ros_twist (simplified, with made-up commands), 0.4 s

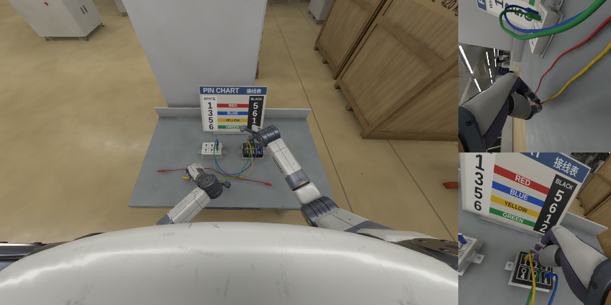R 607 -107 90, 5 27 -96, 98 -18 0, 0, tips 13 41 126, 17 54 126, 7 44 66, -10 42 58, -22 41 52. L 418 189 39, -2 61 -80, -98 -15 -9, 0, tips 15 -35 125, 17 -48 125, 7 -44 68, -10 -42 60, -21 -40 54. Base. Head 0 58. Camera 118 1 750, 53 0 -85, 0 -100 0

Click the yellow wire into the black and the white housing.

right_twist: {linear: {x: 0.000, y: 0.000, z: 0.000}, angular: {x: 0.00, y: 0.00, z: 0.00}}
right_gripper: {position: 0.000}
right_thumb: {thumb_x: 0.000, thumb_y: 0.000, thumb_z: 0.000}
right_index: {index_x: 0.000, index_y: 0.000, index_z: 0.000}
right_middle: {middle_x: 0.000, middle_y: 0.000, middle_z: 0.000}
right_ring: {ring_x: 0.000, ring_y: 0.000, ring_z: 0.000}
right_little: {little_x: 0.000, little_y: 0.000, little_z: 0.000}
left_twist: {linear: {x: -0.012, y: 0.002, z: -0.039}, angular: {x: 0.27, y: 0.04, z: 0.00}}
left_gripper: {position: 0.000}
left_thumb: {thumb_x: 0.000, thumb_y: 0.000, thumb_z: 0.000}
left_index: {index_x: 0.000, index_y: 0.000, index_z: 0.000}
left_middle: {middle_x: 0.000, middle_y: 0.000, middle_z: 0.000}
left_ring: {ring_x: 0.000, ring_y: 0.000, ring_z: 0.000}
left_little: {little_x: 0.000, little_y: 0.000, little_z: 0.000}
cmd_vel: {linear: {x: 0.000, y: 0.000}, angular: {z: 0.000}}
head: {pan: 0.00, tilt: 0.00}
